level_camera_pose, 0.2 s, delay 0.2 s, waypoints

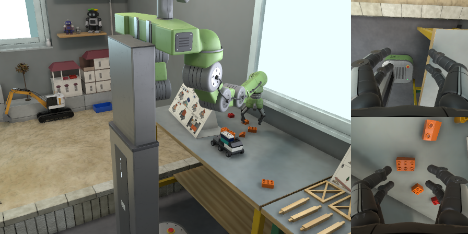R 440 732 1643, 1 99 14, -98 -1 17, 70, tips 18 -43 147, 18 43 146, -18 43 147, -18 -43 147. L -228 739 1844, 0 100 0, 86 0 50, 72, tips 18 44 147, 18 -44 146, -18 -43 147, -18 43 147. Base. Camera 798, 1 40 92, 100 -2 0
R610683661501599514402499517070t500500500i500500500m500500500r500500500 L443685711500600500586500550072t500500500i500500500m500500500r500500500 B500500500

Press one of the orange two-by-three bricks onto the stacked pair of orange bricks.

R613688664504598517403500524070t500499500 L443685711500600500587500550072 B501500500
